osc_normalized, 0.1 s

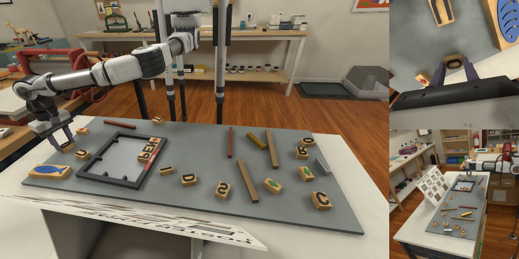R 731 -386 39, 0 0 -100, 96 -29 0, 41. Base. Camera 1160 203 469, -79 -16 -59, -17 98 -4

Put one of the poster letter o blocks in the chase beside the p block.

[0.000, 0.000, 0.019, 0.000, 0.000, 0.000, 0.40, 0.000, 0.000, 0.000]
